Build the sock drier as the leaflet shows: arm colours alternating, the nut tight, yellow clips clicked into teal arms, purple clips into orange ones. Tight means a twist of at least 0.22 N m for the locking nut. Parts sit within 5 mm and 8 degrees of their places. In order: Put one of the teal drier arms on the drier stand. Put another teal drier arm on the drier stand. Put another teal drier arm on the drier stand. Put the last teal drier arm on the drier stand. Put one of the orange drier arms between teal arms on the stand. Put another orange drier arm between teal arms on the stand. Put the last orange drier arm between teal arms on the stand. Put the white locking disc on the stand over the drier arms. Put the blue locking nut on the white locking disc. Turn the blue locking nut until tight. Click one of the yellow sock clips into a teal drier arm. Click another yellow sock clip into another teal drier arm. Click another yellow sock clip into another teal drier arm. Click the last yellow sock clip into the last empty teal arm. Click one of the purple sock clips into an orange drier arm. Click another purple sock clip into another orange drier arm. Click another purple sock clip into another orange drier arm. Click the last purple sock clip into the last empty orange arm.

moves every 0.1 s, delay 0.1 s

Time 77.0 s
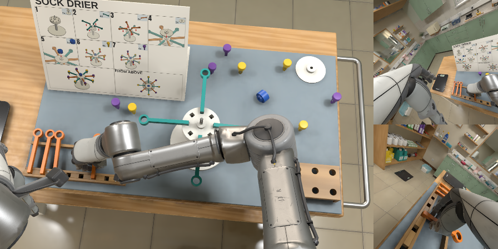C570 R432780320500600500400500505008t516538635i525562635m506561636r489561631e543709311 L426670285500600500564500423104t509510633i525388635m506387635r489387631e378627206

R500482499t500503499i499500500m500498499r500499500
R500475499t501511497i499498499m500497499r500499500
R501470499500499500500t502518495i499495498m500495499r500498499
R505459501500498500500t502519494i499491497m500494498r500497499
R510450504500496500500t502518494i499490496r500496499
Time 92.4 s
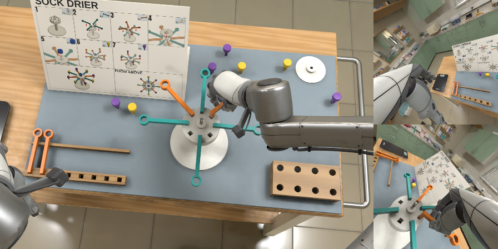C570 R519740349502600505431497573005t517539635i524561636m507560636r489558631e605650289 L426670285500600500564500423104t509510633i525388635m506387635r489387631e378627206

R500503499t498516494
R500503498t498517494
R500503498t498517494i499490496
R500503498t498517494
Rt498516494m499495497
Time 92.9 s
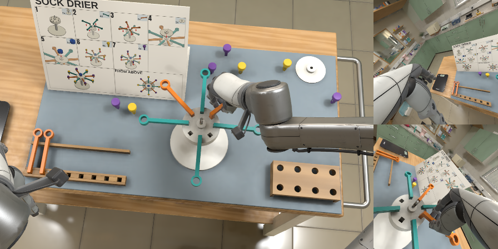C570 R519742349502600505431497573005t517539635i525561636m507560636r489558631e605651290 L426670285500600500564500423104t509510633i525388635m506387635r489387631e378627206

R500500498t498517494
Rt498516494m499494497
Rt498516494
R500499498t498516494
R500495498t498517494
R500492498t498517494
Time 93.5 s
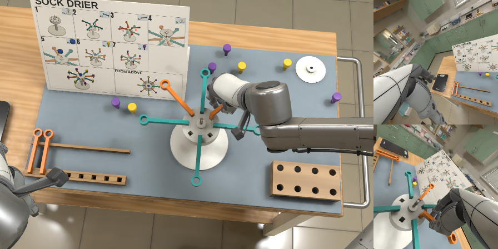C570 R519743349502600505431497573005t517539634i525560635m506561635r489557630e605652290 L426670285500600500564500423104t509510633i525388635m506387635r489387631e378627206

R500493498t498517494
Rt498517494
Rt498517494
Rt498517494
R500499498501500499500t498516494
R500498498505502497500t497516494
